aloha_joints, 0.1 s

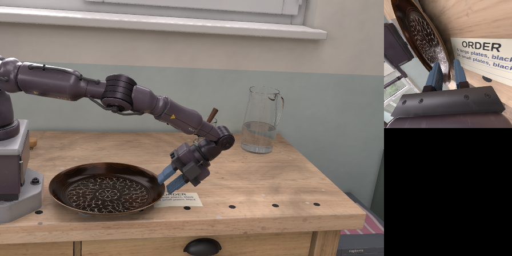R joints 23 88 50 48 -44 107 -70, 420 -29 55, -73 4 -69, 68 -6 -73, 26. Camera 201 -1125 590, 23 92 -32, 97 -21 9
[0.395, 1.542, 0.870, 0.843, -0.765, 1.860, -1.218, 0.28]

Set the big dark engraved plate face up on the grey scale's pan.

[0.403, 1.447, 0.888, 0.865, -0.747, 1.869, -1.212, 0.60]
